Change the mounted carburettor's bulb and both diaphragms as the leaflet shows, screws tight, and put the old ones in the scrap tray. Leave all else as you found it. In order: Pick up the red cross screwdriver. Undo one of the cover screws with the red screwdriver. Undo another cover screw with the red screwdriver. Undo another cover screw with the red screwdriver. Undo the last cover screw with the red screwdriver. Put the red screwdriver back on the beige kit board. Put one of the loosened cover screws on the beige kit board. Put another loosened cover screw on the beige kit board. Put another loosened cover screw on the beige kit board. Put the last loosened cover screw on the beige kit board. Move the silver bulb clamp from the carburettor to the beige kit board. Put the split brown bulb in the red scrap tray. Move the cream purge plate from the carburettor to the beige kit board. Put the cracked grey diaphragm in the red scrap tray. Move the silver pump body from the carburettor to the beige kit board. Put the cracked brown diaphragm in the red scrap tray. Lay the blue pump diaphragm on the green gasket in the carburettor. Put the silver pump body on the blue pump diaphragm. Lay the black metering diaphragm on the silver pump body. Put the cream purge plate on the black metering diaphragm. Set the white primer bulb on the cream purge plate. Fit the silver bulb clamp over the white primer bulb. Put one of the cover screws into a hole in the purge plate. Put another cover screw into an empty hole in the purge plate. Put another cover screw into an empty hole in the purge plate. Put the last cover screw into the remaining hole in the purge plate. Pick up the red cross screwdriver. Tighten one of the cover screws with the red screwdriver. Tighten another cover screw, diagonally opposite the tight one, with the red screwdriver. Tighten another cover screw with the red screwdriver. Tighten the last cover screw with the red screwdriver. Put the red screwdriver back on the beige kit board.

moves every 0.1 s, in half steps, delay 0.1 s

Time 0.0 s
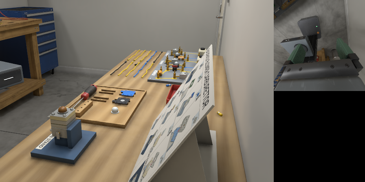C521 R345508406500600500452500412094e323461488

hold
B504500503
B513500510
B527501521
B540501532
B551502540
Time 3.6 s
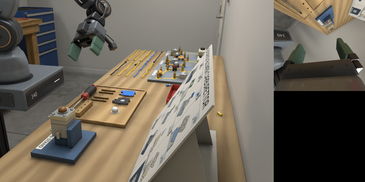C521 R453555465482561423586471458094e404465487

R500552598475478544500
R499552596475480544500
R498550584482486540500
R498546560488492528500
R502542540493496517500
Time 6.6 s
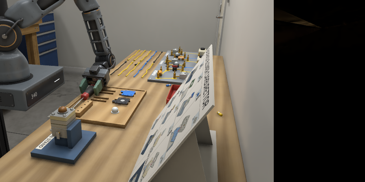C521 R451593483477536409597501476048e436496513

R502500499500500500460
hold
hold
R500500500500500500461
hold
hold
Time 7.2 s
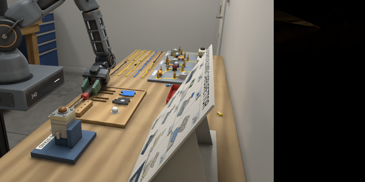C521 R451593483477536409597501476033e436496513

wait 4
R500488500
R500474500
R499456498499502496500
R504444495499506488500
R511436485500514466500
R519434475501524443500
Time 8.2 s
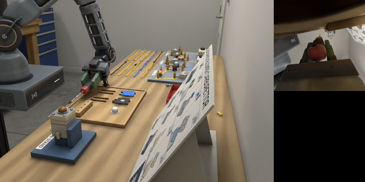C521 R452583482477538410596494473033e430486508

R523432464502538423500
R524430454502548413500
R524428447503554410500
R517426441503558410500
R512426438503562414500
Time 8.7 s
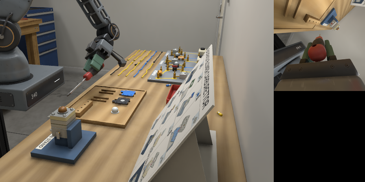C521 R458565471479558421552438441033e415470491

R506426435506566418500
R499428432505572421500
R492432430506576425500
R487436426507580429500
R481440428507580434500
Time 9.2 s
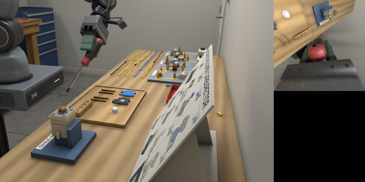C521 R458546453482577439458438434033e394462481

R475446430508584438500
R470452430510588444500
R469456431512592448500
R468462437511592453500
R469470441510596459500
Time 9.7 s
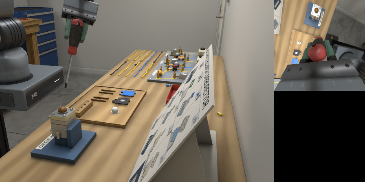C521 R451533434487591461402482491033e381460480

R472480444510598466500
R479488446512600475500
R486494449512600482500
R493498449509602489500
R500500451507604495500
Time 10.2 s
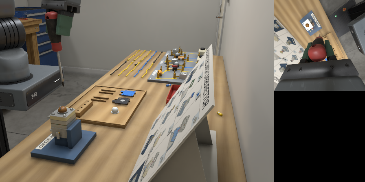C521 R446529420486598484432502573033e387461475

R505500455506606501500
R509500457505604507500
R514500458502600510500
R520502462501594512500
R520506469501576512500
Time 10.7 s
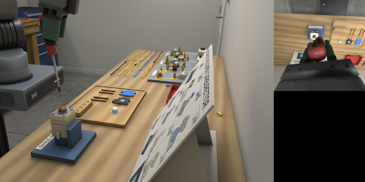C521 R448529408477597507518498598033e400466460

R514508478500554510500
R508512487500528507500
R504516495500512503500
hold
hold
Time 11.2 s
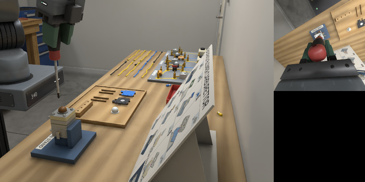C521 R451532404475596515551500586033e404469455

hold
hold
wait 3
R501506502
R502514503502500499500
R501518502
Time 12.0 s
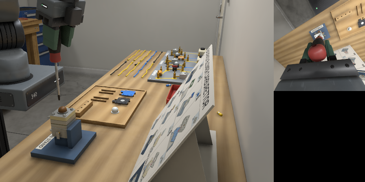C521 R451534404475596516551499586033e404469455

R500516500
R500514500
R500512500
R500514500
R500514500500496500500
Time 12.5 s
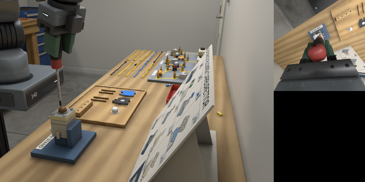C521 R451538404475596516551499586033e405470454

R501510502501478502500
R501504502500460500500
R501502504500450500500
R501502504500450500500
R501502502500468500500
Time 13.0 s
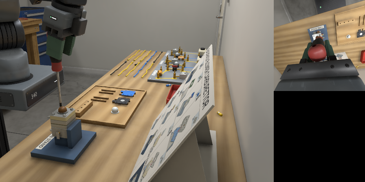C521 R451539405471595507520499598033e405469456

hold
hold
R499502506500450500500
R500502510500400500500
R496502512500378500500
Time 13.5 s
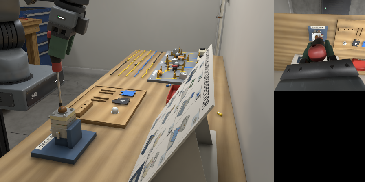C521 R451539406470595495481499598033e403467460

R494502509503378500500
R492502506504378502500
R491502504504378502500
R490502502504380502500
R490502500502380503500
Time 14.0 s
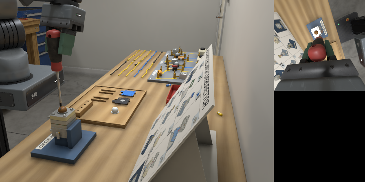C521 R449539408492595471404500526033e391462471

R492502499502384503500
R490504497502390503500
R492504496501396504500
R494504495500400503500
R494504492500402503500
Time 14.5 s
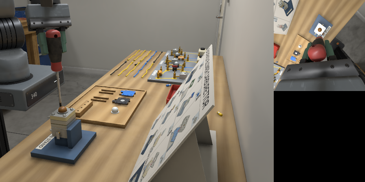C521 R448538407520595477425500434033e383461476

R496504491500400503500
R499504491498400504500
R500504490498394504500
R502504489498388501500
R504504488498382501500
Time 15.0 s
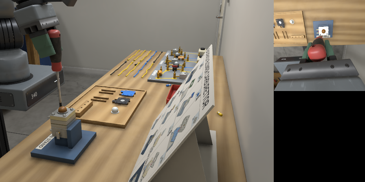C521 R447538405530595502510499400033e387462469

R506504491498378501500
R509504491497378500500
R510504493499380498500
R511504495499376498500
R513502498499376498500
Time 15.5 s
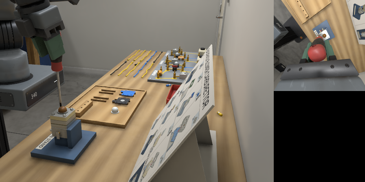C521 R449538403511595528593500463033e396467455

R511502502499376496500
R510502503500378497500
R507502503500412497500
R504502502502462499500
hold
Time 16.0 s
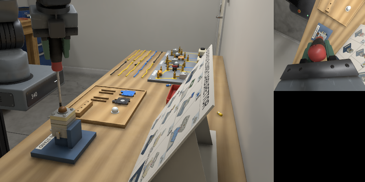C521 R450538403487596527589499545033e403470452

hold
R501492502500500500500
R500484500500508500500
R497484500500548500500
R493494497500594503500
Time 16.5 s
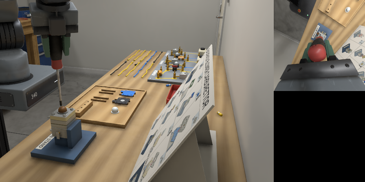C521 R450536403491596528595499533033e402469453

R492498499501616502500
R491498501500620500500
R491498504500620500500
R491500504500622500500
R495500506500622500500
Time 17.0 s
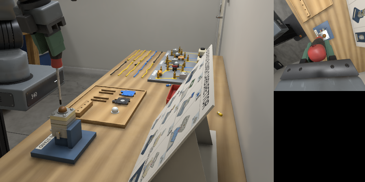C521 R448536404521595521573499432033e392464460

R496498508500620500500
R497498510501620502500
R499498508501620502500
R500500507500614500500
R503500508500610500500
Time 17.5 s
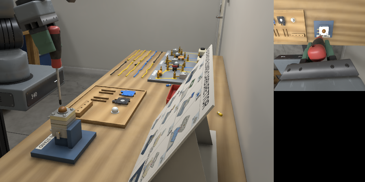C521 R447536406529595492475499403033e384461473

R505500507500606500500
R506498505500604500500
R506498505500602500500
R507498503500604500500
R507500503500608500500
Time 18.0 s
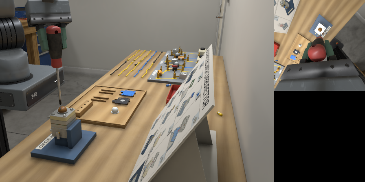C521 R448536407510595472407499463033e384461475

R507500500499614498500
R509500499499618498500
R508500497499622498500
R509500496500624500500
R505500494500624500500
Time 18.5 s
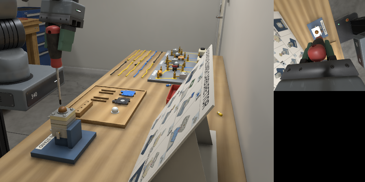C521 R451536407481595477423500564033e396463467

R505502494499616498500
R504504495499586498500
R500506497500552500500
R500510500
R500514500500500500500
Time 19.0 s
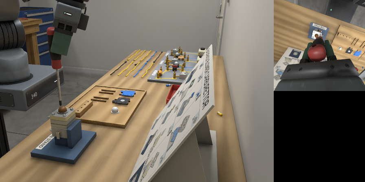C521 R451537406471596494478500598033e403467461

R500510503500472500500
R500504503500452500500
R500502503500460500500
hold
hold
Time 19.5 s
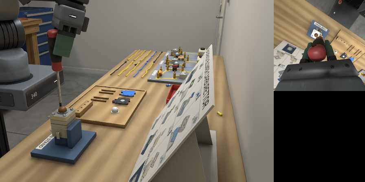C521 R451538406473595486454500589033e401466463

hold
R495502503500454500500
R491502509502406499500
R489502508502384499500
R491502504501380502500
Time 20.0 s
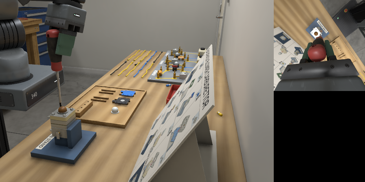C521 R450538407485595474415501553033e394463469

R491502501502382503500
R490502500502384503500
R490502497501390502500
R492504496501396502500
R494504495501400504500
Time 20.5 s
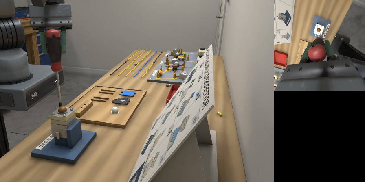C521 R448538407515595473411501455033e384461476

R495504493500400503500
R494504492500400503500
R496504491500396503500
R500502490498394504500
R502502489498388504500
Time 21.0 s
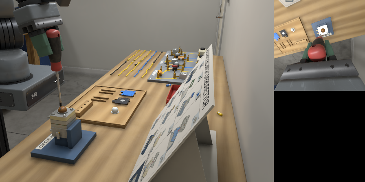C521 R447538405530595495484500401033e385461472

R502502489498384501500
R505504489497382500500
R507504493497382500500
R510502493497382500500
R511502495499380498500
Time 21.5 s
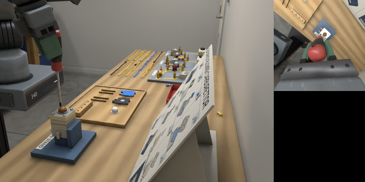C521 R448538403518596523578501438033e394465458

R510502498499382498500
R510502500498382497500
R508502501500382497500
R507500503500394497500
R504492502500434497500
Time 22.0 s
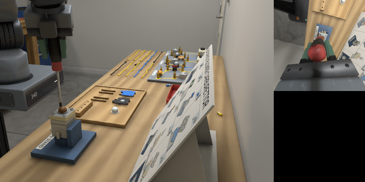C521 R450538403489596528593500536033e402470452

R501484502499486498500
R497484500500550500500
R492494499500596500500
R490500500502618499500
R491498501500620500500
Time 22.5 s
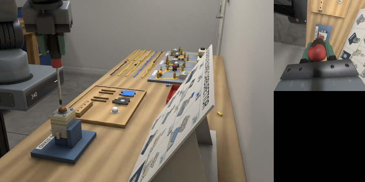C521 R449536403504596529599499489033e398467454

R492498503500620500500
R493498505500620500500
R493498507500620500500
R496500508501622502500
R497500510501622502500
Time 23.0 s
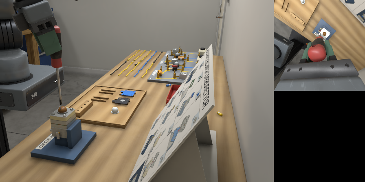C521 R447536404528595510535499406033e388462466

R499500508500620500500
R501498509500614500500
R503498508500608500500
R505500507500604500500
R505500504500602500500
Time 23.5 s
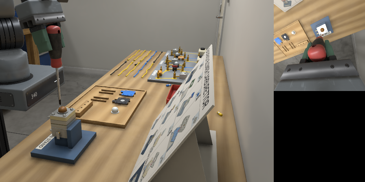C521 R448536407523595481439499421033e383461476

R505498504502604499500
R507498503502604499500
R507500503500608500500
R508500501500614500500
R509500499499620498500
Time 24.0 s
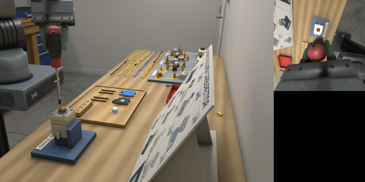C521 R449536407498596471400499505033e388461473

R509500496499622498500
R509500496500622500500
R505500494500624500500
R505502494500616500500
R502504496498582501500
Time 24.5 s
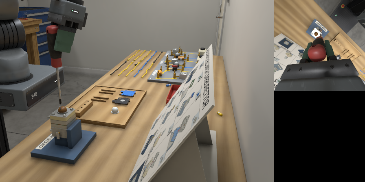C521 R451536406473596488458499591033e401466463

R500506497498548501500
R500510500
R500514500500498500500
R500510503500468500500
R498504504500452500500
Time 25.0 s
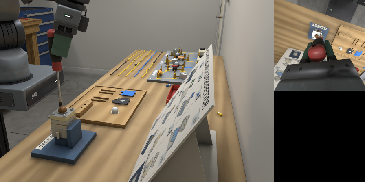C521 R451538406472595491469500595033e402466461

R498502504502464499500
R500502500503486500500
hold
hold
R496502505500452500500
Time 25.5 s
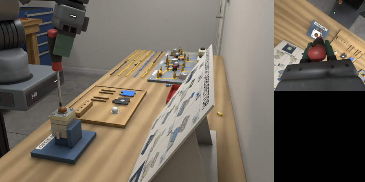C521 R451538406473595487455500589033e401466463

R491502509500404500500
R489502508500382500500
R489502505503382500500
R490502500502384503500
R490504500502386503500
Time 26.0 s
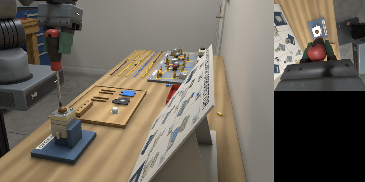C521 R449538408498595470401502513033e389461473

R490504497502390503500
R492504496501398504500
R494504495500400503500
R494504492500402503500
R496504491500400503500
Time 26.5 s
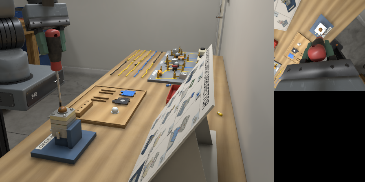C521 R447538407523595480432501427033e383461476

R498504490500398503500
R499504491500394503500
R500504490498388501500
R503504490497384502500
R506504491498382501500
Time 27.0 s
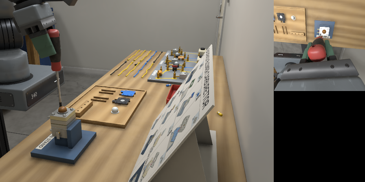C521 R447538404529595507523501403033e388462467

R508504490498382501500
R510504493499382498500
R511504495499382498500
R512504499499380498500
R512504499499382498500
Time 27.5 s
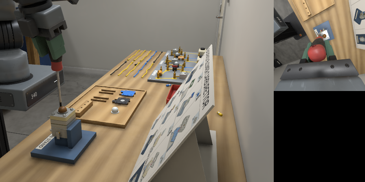C521 R449538403507595529596501473033e398467454

R508502501500382497500
R507502503500390497500
R504492502500428497500
R501484502500482500500
R497484500500544500500
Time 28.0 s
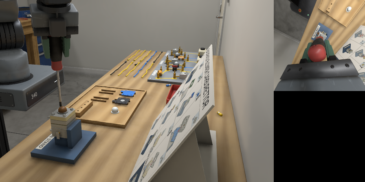C521 R450537403487596526590500544033e403470453

R492492499500594500500
R490498500500616500500
R491500501500620500500
R493500505500622500500
R493498505500620500500
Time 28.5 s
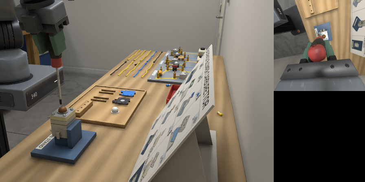C521 R448536403515596525586500449033e394465458

R495498506500620500500
R495500506500622500500
R496500508501622502500
R499498508501620502500
R501498509500614500500
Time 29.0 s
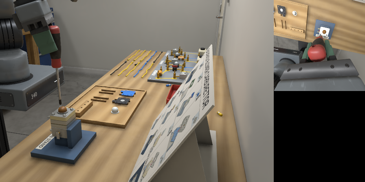C521 R447536405529596498494500400033e386461471

R503500508500610500500
R505500507500606500500
R505500507500602500500
R506498505500600500500
R507498503502604499500
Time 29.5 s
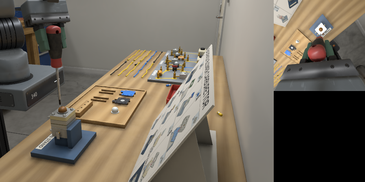C521 R448536407515596475415500447033e383461476

R508500501499606498500
R507500500499612498500
R507500500500618500500
R508500497500622500500
R509500496500622500500
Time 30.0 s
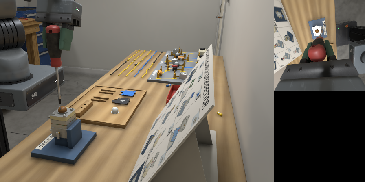C521 R450536407487596474411500545033e393462470

R505500494499622498500
R504502492499616498500
R504502495500586500500
R502504499500550500500
R500510500498522501500
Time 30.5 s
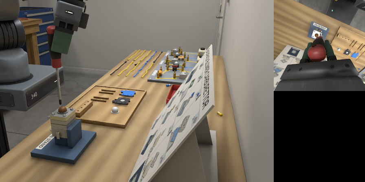C521 R451536406471596493476500597033e402467461

R498514501500500500500
R498512501500470500500
R498504504500450500500
R500502503500462500500
hold
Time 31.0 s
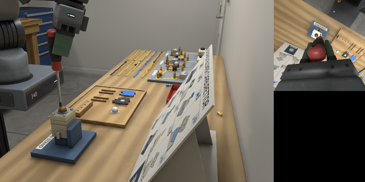C521 R451538406474596486455501589033e401466463

hold
hold
R496502505500452500500
R493502507500404500500
R490502507502382499500
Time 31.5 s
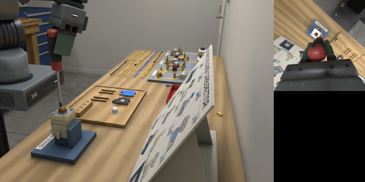C521 R451538407480595478428501570033e397464467

R491502504503382500500
R491502501502382503500
R490502500502386503500
R490502497501390502500
R492502496501396502500
